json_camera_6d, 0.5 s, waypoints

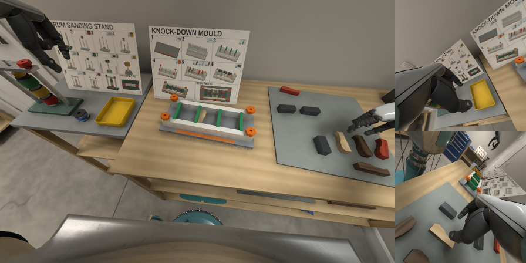R 553 -1 446, 0 56 83, -98 -15 10, 23, tips 15 20 124, 15 73 126, 6 43 74. L -335 -175 321, 0 56 83, 18 81 -55, 26, tips 15 -18 124, 15 -76 125, 6 -43 74. Base. Camera 1290, 0 -57 -82
{"right": {"position": [0.553, -0.001, 0.446], "rotation": [-0.185, 0.812, -0.554, -0.983, -0.154, 0.103], "gripper": 0.023, "thumb": [0.015, 0.020, 0.124], "index": [0.015, 0.073, 0.126], "middle": [0.006, 0.043, 0.074]}, "left": {"position": [-0.335, -0.175, 0.321], "rotation": [0.985, -0.144, 0.100, 0.175, 0.814, -0.554], "gripper": 0.026, "thumb": [0.015, -0.018, 0.124], "index": [0.015, -0.076, 0.125], "middle": [0.006, -0.043, 0.074]}, "base": [0.000, 0.000, 0.000]}

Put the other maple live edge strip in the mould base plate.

{"right": {"position": [0.554, 0.000, 0.445], "rotation": [-0.185, 0.812, -0.554, -0.983, -0.155, 0.102], "gripper": 0.023, "thumb": [0.015, 0.020, 0.124], "index": [0.015, 0.073, 0.125], "middle": [0.006, 0.043, 0.075]}, "left": {"position": [-0.334, -0.174, 0.319], "rotation": [0.984, -0.144, 0.100, 0.175, 0.816, -0.551], "gripper": 0.026, "thumb": [0.015, -0.018, 0.124], "index": [0.015, -0.076, 0.125], "middle": [0.006, -0.043, 0.073]}, "base": [0.011, 0.010, -0.038]}
